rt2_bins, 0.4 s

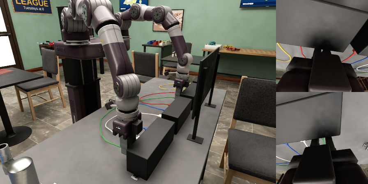R 510 -409 49, 0 0 -100, 0 -100 0, 25. L 509 111 40, -8 0 -100, 0 -100 0, 11. Base. Camera 767 -782 439, -47 80 -38, 86 51 1

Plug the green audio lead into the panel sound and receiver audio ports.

0 129 128 128 128 128 128 188 129 128 128 128 128 128 255 129 128 128
